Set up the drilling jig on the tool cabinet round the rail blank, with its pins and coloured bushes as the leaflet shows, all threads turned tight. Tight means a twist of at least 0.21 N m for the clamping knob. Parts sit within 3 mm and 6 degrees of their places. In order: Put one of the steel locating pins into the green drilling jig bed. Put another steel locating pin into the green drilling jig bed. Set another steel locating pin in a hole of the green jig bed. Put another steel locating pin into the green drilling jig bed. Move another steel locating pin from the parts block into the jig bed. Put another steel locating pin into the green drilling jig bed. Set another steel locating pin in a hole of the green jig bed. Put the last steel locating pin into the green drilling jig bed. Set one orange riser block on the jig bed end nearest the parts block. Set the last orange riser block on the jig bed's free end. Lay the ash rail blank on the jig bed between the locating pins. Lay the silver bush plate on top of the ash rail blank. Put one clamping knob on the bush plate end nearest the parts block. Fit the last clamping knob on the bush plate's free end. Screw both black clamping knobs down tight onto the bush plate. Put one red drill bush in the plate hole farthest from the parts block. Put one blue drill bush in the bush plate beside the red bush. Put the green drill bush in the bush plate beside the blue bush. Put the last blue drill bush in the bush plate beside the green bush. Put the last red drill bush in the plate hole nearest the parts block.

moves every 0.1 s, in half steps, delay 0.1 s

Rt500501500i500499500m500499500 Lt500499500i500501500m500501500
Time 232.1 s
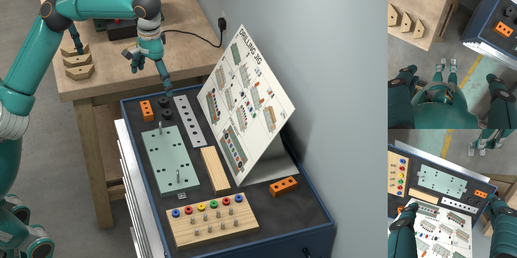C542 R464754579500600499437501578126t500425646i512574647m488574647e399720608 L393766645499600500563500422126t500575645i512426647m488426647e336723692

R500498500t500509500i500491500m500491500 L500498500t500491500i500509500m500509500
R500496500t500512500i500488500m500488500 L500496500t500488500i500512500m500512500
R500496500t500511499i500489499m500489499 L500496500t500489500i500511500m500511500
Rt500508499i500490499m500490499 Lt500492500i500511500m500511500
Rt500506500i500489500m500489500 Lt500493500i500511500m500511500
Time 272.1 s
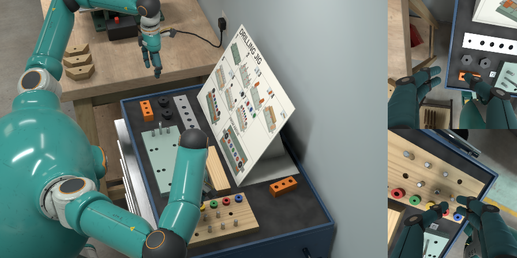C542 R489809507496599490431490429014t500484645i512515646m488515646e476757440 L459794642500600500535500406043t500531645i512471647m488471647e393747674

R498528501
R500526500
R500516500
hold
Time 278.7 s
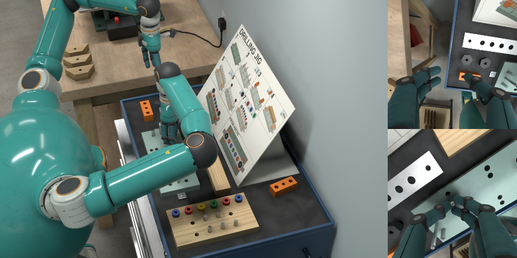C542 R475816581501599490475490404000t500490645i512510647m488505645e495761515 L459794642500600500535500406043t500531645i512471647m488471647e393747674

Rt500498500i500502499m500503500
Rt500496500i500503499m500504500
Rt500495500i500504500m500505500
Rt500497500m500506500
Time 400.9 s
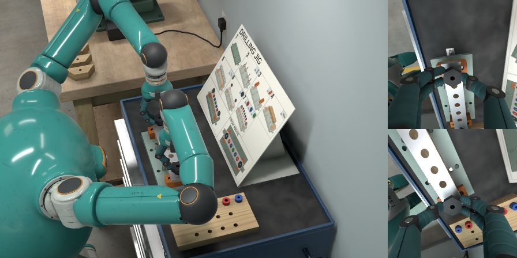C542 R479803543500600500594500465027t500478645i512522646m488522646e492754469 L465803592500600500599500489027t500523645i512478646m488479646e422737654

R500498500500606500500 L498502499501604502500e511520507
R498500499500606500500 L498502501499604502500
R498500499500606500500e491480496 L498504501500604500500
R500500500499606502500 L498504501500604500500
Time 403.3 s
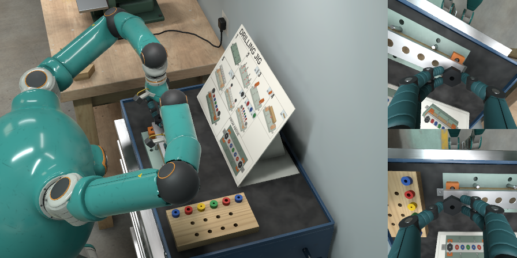C542 R479804542501600500466501594031t500475646i512523647m488524647e483736468 L464803592500600500438500578031t500524645i512476646m488476646e432760659

Rt500496500i500504500m500504500 Lt500504500i500496500m500496500
Rt500495500i500506500m500505500 L500500500500500500500t500506500i500495500m500495500
Li500497500m500497500
hold
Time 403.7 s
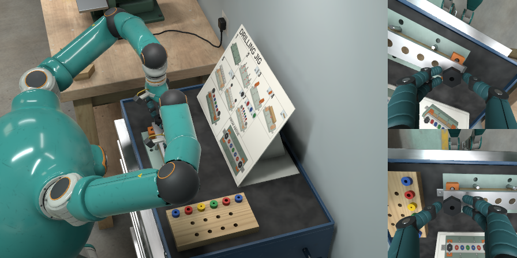C542 R479804542501600500466501594041t500470646i512529647m488528647e483736468 L464803592500600500438500578041t500530646i512471646m488471646e432760659

R502500501500498500500 L500500500500498500500m500499500
R502500501500484500500 L500500500500484500500
R500500500500466500500 L500500500500466500500i500499500
R500500500500436500500e502504501 L500500500500436500500
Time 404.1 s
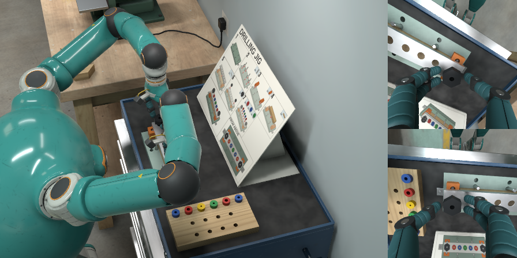C542 R479804542500600500454500589043t500470646i512530647m488529647e483737468 L464803592500600500428500570043t500531646i512471646m488471646e432760659

R500500500500408500500 L500500500500410500500e491480502
R500500500500394500500 L499500502500396500500
R500500500501392498500 L500500500500394500500
R500500500501392498500 L500500500500394500500e490476499
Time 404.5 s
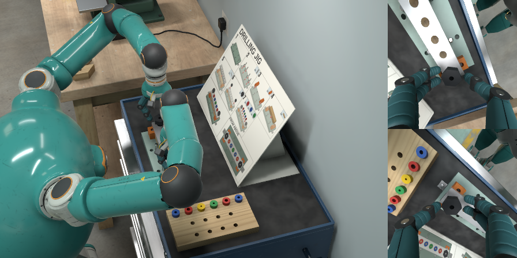C542 R479804542500600500407500535043t500470646i512530647m488529647e485740468 L464803593500600500400500505043t500531646i512470646m488471646e430756658

R500500500500392500500 L500500500498394499500
R500500500500392500500 L500500500498394499500
R500502500501392498500e508516502 L500502500500394500500e494478498
R500500500501392498500 L500498500500394500500
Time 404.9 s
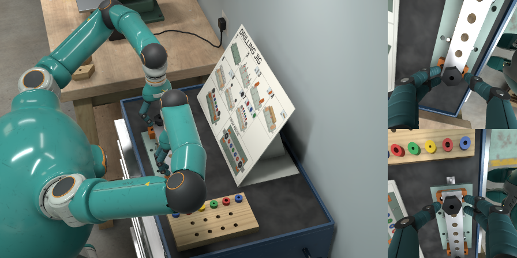C542 R479804542500600500406500467043t500470646i512530647m488529647e487743467 L464804593499600500420499440043t500531646i512470646m488471646e428752658

R500498500501392498500 L500498500500394500500
R500500500500392500500e508514502 L500500500500394500500e489476495
R500502500498392499500 L500500500500394500500
R500500500501392498500 L500500500500394500500
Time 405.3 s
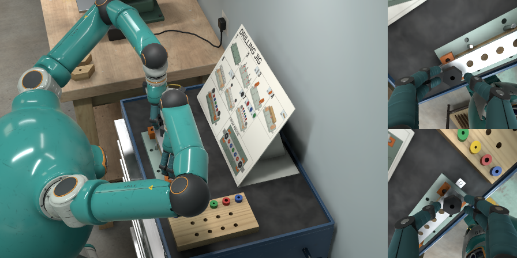C542 R479804542500600500468500405043t500470646i512530647m488529647e489747468 L464803593499600500496500400043t500531646i512470646m488471646e426746657

R500500500501392498500 L500500500498394499500e489476493
R501500498501392498500 L500500500500394500500
R500500500500392500500e506512502 L500500500500394500500
R500500500498392499500 L500500500500394500500
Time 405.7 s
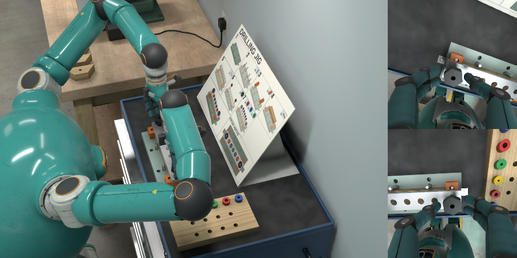C542 R479803542500600500537500407043t500469646i512530647m488529647e490751468 L464803593499600500561501421043t500531646i512470646m488471646e424742656

R500500500501392498500 L500500500500394500500
R500504500500392500500 L500502500500394500500
R500500500500392500500e507516504 L500498500500396500500e488474489
R500500500501392498500 L500500500500396500500
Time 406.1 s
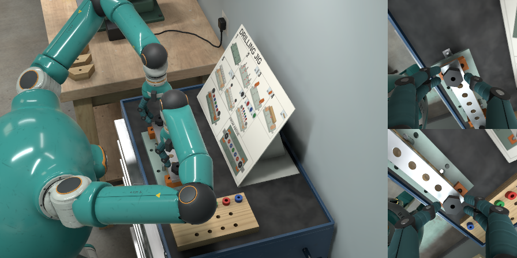C542 R479804543500600500593500462043t500470646i512530647m488529647e492755469 L464803592499600500599501487043t500531646i512470646m488471646e423738655

R500500500501392498500 L500500500500394500500
R500500500500392500500e506516508 L498500499500394500500
R500500500498392499500 L500500500500394500500e488472484
R500500500501392498500 L500500500500394500500
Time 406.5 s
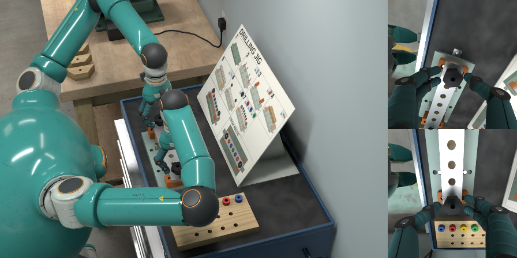C542 R479804543500600500587500550043t500470646i512530647m488529647e494759470 L464804593499600500573501569043t500531646i512470646m488471646e420731651

R501500498501392498500 L500498500500394500500
R500500500500392500500e505516503 L500498500500394500500
R500500500498396499500t500505500i500495500m500495500 L500500500500398500500t500496500i500504500m500504500
R500500500500414500500i500494500 L500500500500416500500t500495500i500510500m500509500
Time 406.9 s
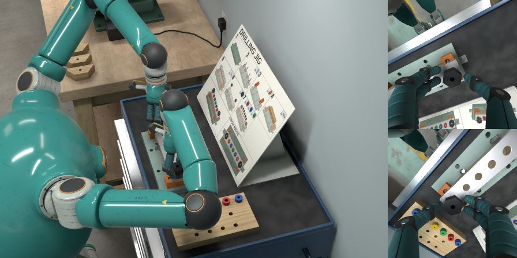C542 R479803542500600500526500597041t500470646i512529647m488528647e495763471 L464803592500600500503500600042t500530646i512471646m488471646e417726648

R500502500500438500500t500505500i500494500m500494500 L500502500500440500500t500495500i500504500m500504500
R502500501500466500500t500505500i500494500m500494500 L500500500500468500500t500495500i500504500m500504500
Rt500503499i500498499m500498499 L500500500500488500500t500498500i500503500m500504500
Rt500507498i500495499m500495499 Lt500497499i500503500m500502500
